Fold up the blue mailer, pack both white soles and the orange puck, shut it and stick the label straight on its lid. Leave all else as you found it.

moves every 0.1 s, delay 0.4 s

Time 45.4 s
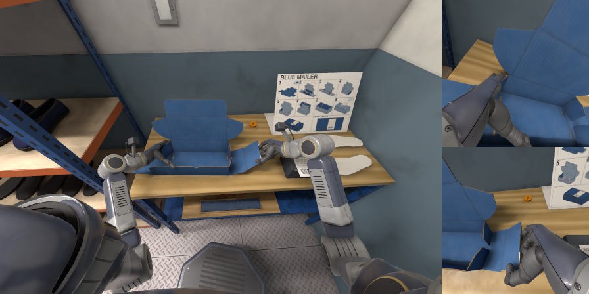C550 R536622342436576492520527594040t517511615i515587619m506545589r490538575l479537564e582621258 L449630350585552512525481405096t520537606i521370607m504369608r487369604l469376584e438630252

Ri503501500l501510495 Lt480489506
R498499499503497499500t500511501i502492501m501491500r500492499l500490504
R496498499508491498500i500483501m500488500r500489500l500490505
R495497499513486496500t500514501i500485501m500488500r500489500l500489504e503502493
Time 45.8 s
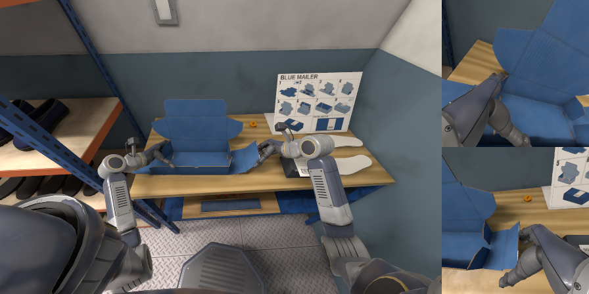C550 R536622342436576492520527594096t516489623i519606624m503603626r488599623l472593607e583621258 L449630350585552512525481405096t520537606i521370607m504369608r487369604l469376584e438630252

R496497499515483496500t500512500i500487500m500488500r500488500l500488501
R497496500516482496500t500513500i500487500m500488500r500489500l500490500
R496496501517482496500t500512500i500487500m500488500r500489500
R494495501517482496500t500501500i501499500m500499500l500503499
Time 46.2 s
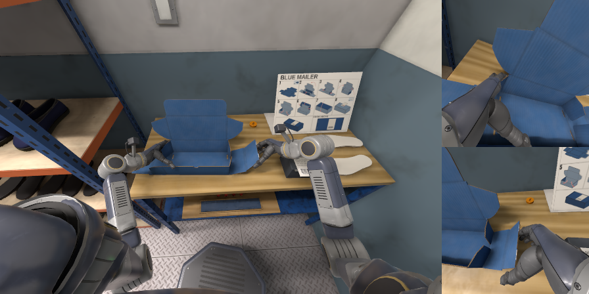C550 R535622341437578492515521597086t515497624i521597625m504598625r488598622l473591609e582621257 L449630350585552512525481405096t520537606i521370607m504369608r487369604l469376584e438630252

R493494501516482496500t501511499i500495500m500497500r500493500l500501500
R490493501516482496500t502527495i500487499m500493499l500499500 Lt480488507i500503502
R487492501517482496500t503542488i500477496m500487498
R484491501517482496500t503537486i500477495m500485497
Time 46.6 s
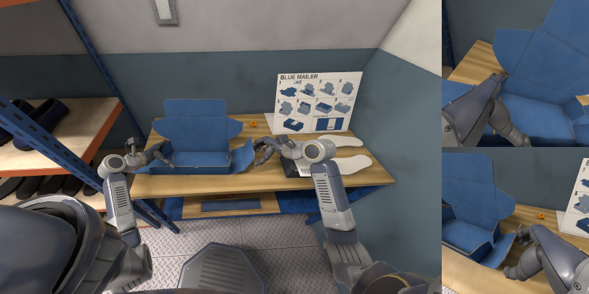C550 R534620342444583496489497599055t515511624i520581625m504583625r488584622l473579610e583622255 L449630350585552512525481405096t520537606i521370607m504369608r487369604l469376584e438630252

R482490501516482496500t498480504i501510501m500501501
R479490502516482496500i501520504
R477492502517482496500i501522503
R477496503516482496500i501514501
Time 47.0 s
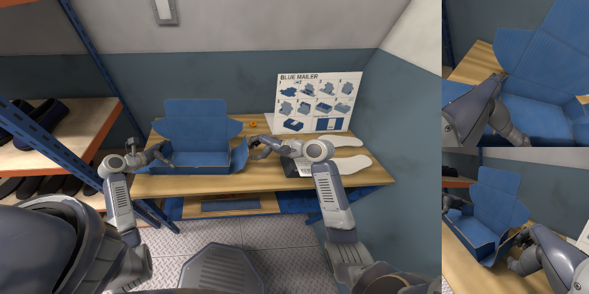C550 R530617342450587503462475589019t517537620i520567624m504575624r488578622l473579609e584621255 L449630350585552512525481405096t520537606i521370607m504369608r487369604l469376584e438630252

R477500503515483496500
R478504503515484497500i500504500e499495510
R480508504515484497500i500500499 Li501502501
R484512505515485497500i500497500 Lt480489506
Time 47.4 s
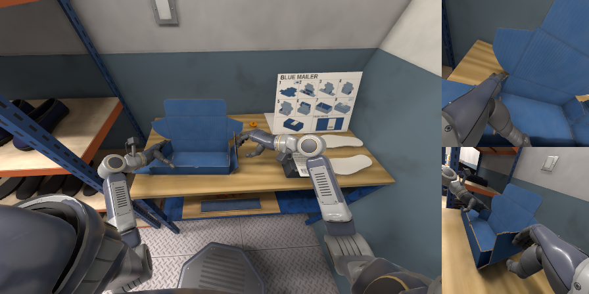C550 R521613343454588512438458566040t515521624i521577626m504575625r488577622l473579609e584619260 L449630350585552512525481405096t520537606i521370607m504369608r487369604l469376584e438630252

R486515505513486497500i500496500
R489517505512487497500i500495500 Li501502502
R492518505512488497500i500494500
R495515503509491497500i500493500
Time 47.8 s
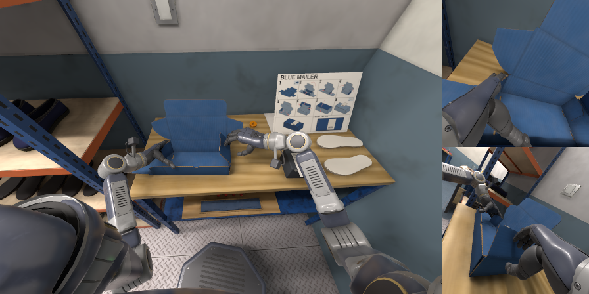C550 R512615345454587520422450537048t515518624i521584626m504576625r488577622l473579609e584617265 L449630350585552512525481405096t520537606i521371607m504369608r487369604l469376584e438630252

R498508501i500493500
R501503500501499499500i500493500
R501501500i500493499
hold
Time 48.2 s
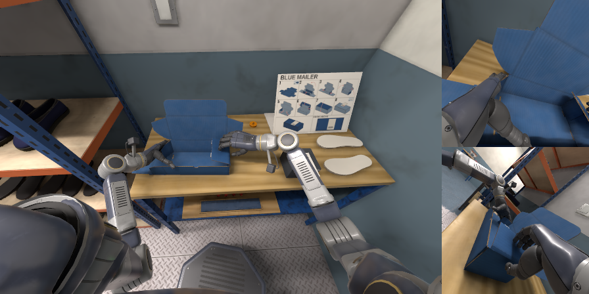C550 R507621348453584528415449511046t515517624i521582625m504576625r488577622l473579609e582616268 L449630350585552512525481405096t520537606i521370607m504369608r487369604l469376584e438630252

R500501501500500499500t500504500i500493499m500496500r500495500l500497500
R497506502504502495500i500495500m500495500l500496500
R494511503508505490500t500504500i500500501m500495500r500495500l500496500
R495512503510506487500t500499500i500502500m500495500r500494500l500496500
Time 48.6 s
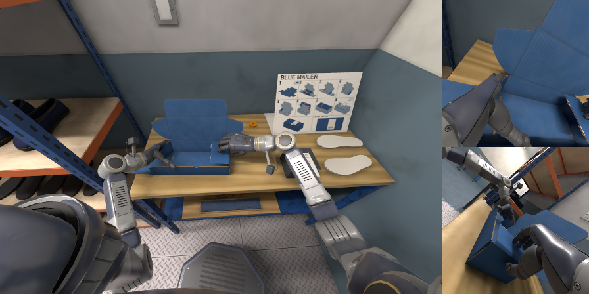C550 R506623348453583529414450505044t515517624i521578626m504576625r488577622l473579609e581616269 L449630350585552512525481405096t520537606i521370607m504369608r487369604l469376584e438630252

R496512502511505486500t501500500i500499500m500499500l500494500
R497513502512505485500t501507499i500494499m500498499
R499513503512504485500
R500512503512503486500t501508499r500499500e500502497
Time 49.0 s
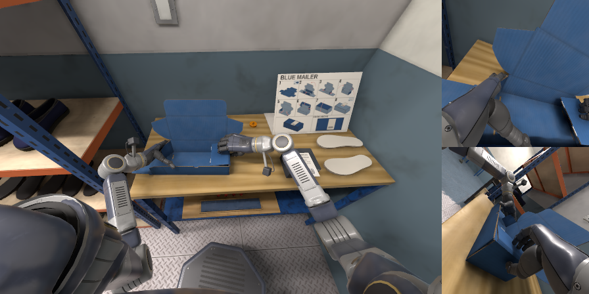C550 R505626349460585535410456505039t514519624i521575626m504571625r488572622l473575609e581617268 L449630350585552512525481405096t520537606i521370607m504369608r487369604l469376584e438630252

R500513503512503486500t501507499i500496500m500498500l500499500e499502496 Lt480489505
R501512503512502486500t501507499i500496499r500498500
R501510502512501488500t500507499i500495499m500497500l500498500
R501508502511501489500t500508499i500494499m500497500r500498500
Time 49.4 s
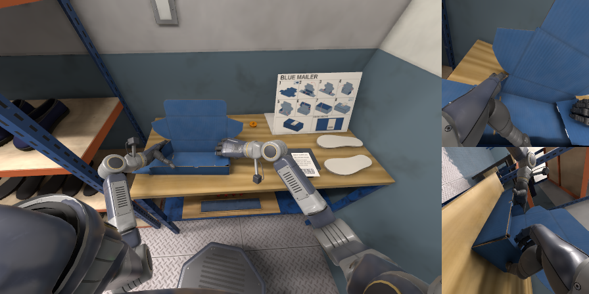C550 R505630351482583552403476506035t515521624i521573625m504570625r488568622l472569609e580618266 L449630350585552512525481405096t520537606i521370607m504369608r487369604l469376584e438630252

R502506502509500490500t501509499i500494500m500497500r500498500l500498500 Li500502501
R502504501505500493500t501509498i500494499m500497499r500498500l500498500
R502503501501500495500t501510498i500493499m500496499r500497500l500497500 Lt480488506
R501503501499500496500t500510497i500492498m500496499l500497500
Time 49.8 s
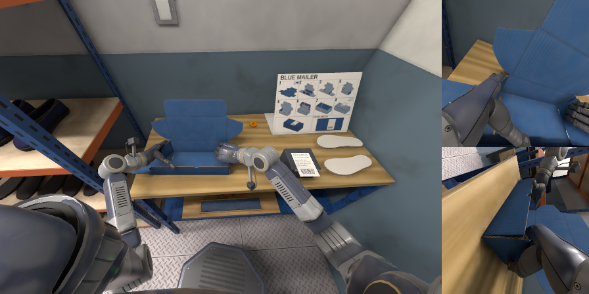C550 R506635352500574567400495506027t515526623i521569624m504567625r488566622l472568609e579620264 L449630350585552512525481405096t520537606i521370607m504369608r487369604l469376584e438630252

R501503501499501497500t500510497i500491498m500496499r500498500 Li501501502
R501502501500501498500t501511497i499491498m500496499r500498500l500498500 Lt481488507
R501502501t501511497i499490498m500495499
R502502501t501513497
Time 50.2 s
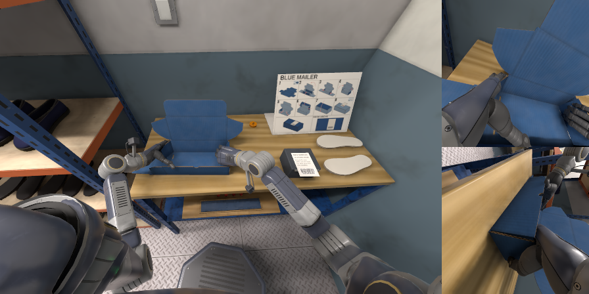C550 R507636353508567573400506506019t515532623i521566625m504564624r488563622l472565609e578621263 L449630350585552512525481405096t519537605i521371607m504369608r487369604l469376584e438630252

Rt501514496i500488497m501494499r500499500l500499500
R502502501t501515495i500487496m501493498r500498500l500498500 Li501503502
R503503501t502517494i500486496m501492497
hold
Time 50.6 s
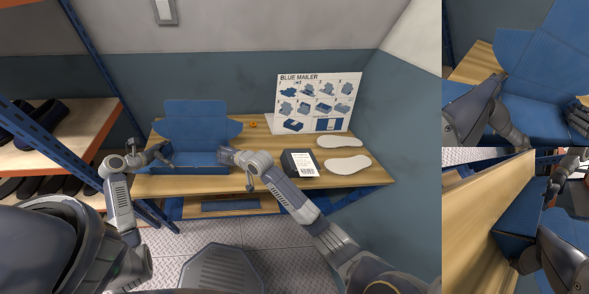C550 R507636353510567573400508506015t515533623i521565625m504563624r488561622l472563609e578620264 L449630350585552512525481405096t519537606i521369607m504369608r487369604l469376584e438630252

Rt502519493i499486495m500492497r500496498
hold
Rt502520492i499485495m500491497r500496498
Rt503521492i500484495
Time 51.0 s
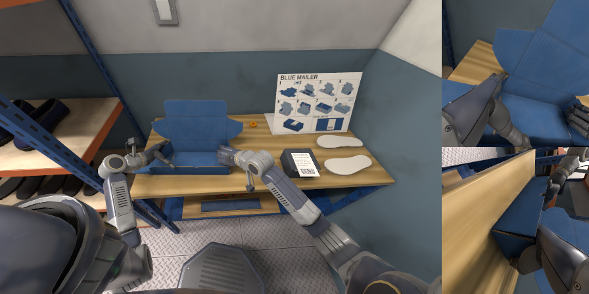C550 R508636353510567573400508505013t515534623i521564625m504562625r488560622l472561609e579620263 L449630350585552512525481405096t520537606i521370607m504369608r487369604l469376584e438630252

Rt503522491m501491496
Rt503523490i500484494
Rt503524490i499483494m500490496 Li500503501
R503502501t503525490
Rt503526489i499482494
R503501502
Rt504527488i499481493m501489495r501496499 Li500501501
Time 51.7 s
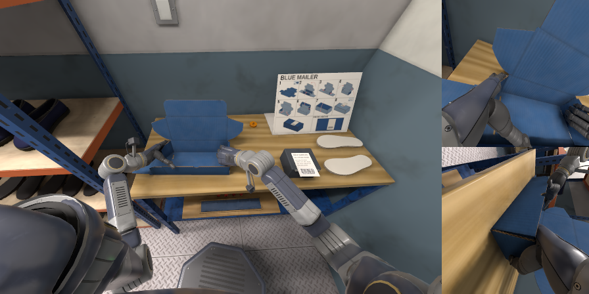C550 R508636353510567573401508506012t515535623i521563625m505561625r487558621l472561609e579620263 L449630350585552512525481405096t520537606i521370607m504369608r487369604l469376584e438630252

Rt504528487i499480492
Rt504529486m501488495 Lt480488507
Rt504532485i499477491m501486494r500495498l500497500 Li501501502
Rt504533484
Lt480488506
Rt505535482i502477490m501485493
R503500502t505534482i503478491
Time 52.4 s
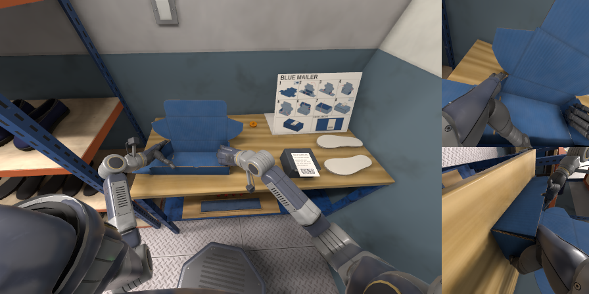C550 R508636353510567573401509505011t515536623i521563625m504561625r488558621l472561609e579620263 L449630350585552512525481405096t520537606i521371607m504369608r487369604l469376584e438630252

R506500502t503527488i505482494m501488495r501496499 L507505501i500503502
R510500502t502521492i504485495m501490496r501497499 L511502500
R516501501t500517494i501488496r500498499 L517502500
R521502500t499515495i500489497m500491496 L521503499i501503502
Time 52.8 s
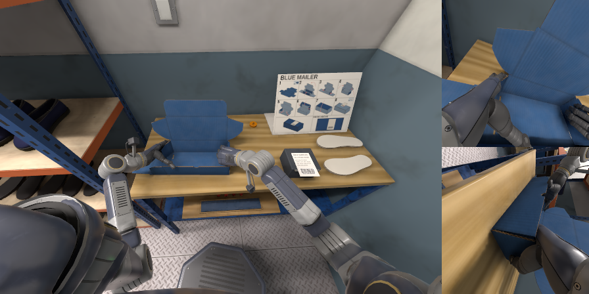C550 R508636353510567573401509505010t514536623i516561624m504560625r487558621l472558609e579620264 L449630350585552512525481405096t519537606i521369607m504369608r487369604l469376584e438630252

R524502500t499513495i501490497r500499500 L524503499
R525502501t498512496i501491497m500492497 L525504499
R521502501t498511497 L520504499i502503502
R515502501m500493497 L514504499
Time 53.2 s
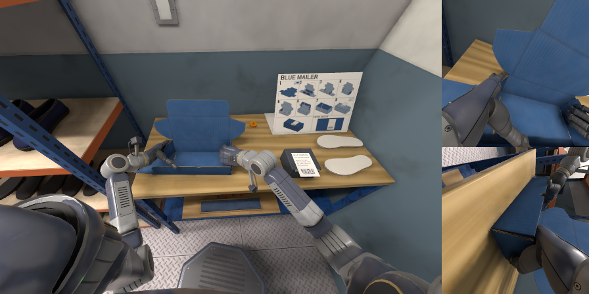C550 R511636353510567573401509505011t516535623i520562625m505560625r488558621l472558609e580621261 L453630350585552512525481405096t517537606i520370607m504369608r487369604l469376584e440631251

R509506501t498511497 L502502500501504501500
R505511501 L488500501496509500500
R504515502t499510497i499492498 L469500502497513501500
R504518502t503512496m500496499r500498499 L454502502502516504500t487493503e451487518
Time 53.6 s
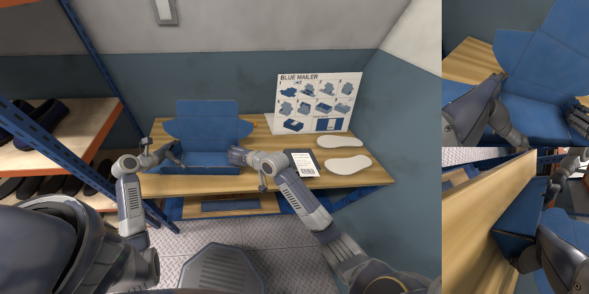C550 R519636352510567574400508506012t515534623i521562625m504560625r488558622l472558609e582621257 L461630350585552512525481405096t517537606i520370607m504369608r487369604l469376584e444631250

R504521502 L454503501507515506500t489495502i499499499
R505523502i500493498 L463505501510512506500t492496501i499498498
R505523502r500499500 L480508501513508506500t497499500
R505523502 L495510500516504507500t505504498
